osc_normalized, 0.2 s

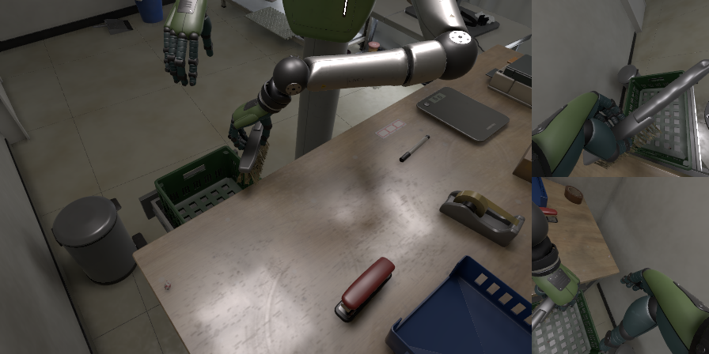R 548 -158 1154, 0 0 -100, 99 11 0, 96, tips 15 -12 123, 21 106 124, 4 106 125, -13 107 122, -28 104 102. L 535 -46 965, -1 8 -100, -9 99 8, 30, tips 15 -24 124, 21 -69 125, 4 -68 125, -13 -67 122, -28 -65 109. Camera 1133 217 1551, -62 -24 -74, -36 93 0

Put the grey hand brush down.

[0.000, 0.000, 0.000, 0.000, 0.000, 0.000, -1.00, 0.000, 0.000, 0.000, 0.000, 0.000, 0.000, 0.000, 0.000, 0.000, 0.000, 0.000, 0.000, 0.000, 0.000, 0.000, 0.120, 0.096, 0.002, -0.005, -0.007, 0.198, 0.69, 0.000, 0.000, 0.000, 0.000, 0.000, 0.000, 0.000, 0.000, 0.000, 0.000, 0.000, 0.000, 0.000, 0.000, 0.000]
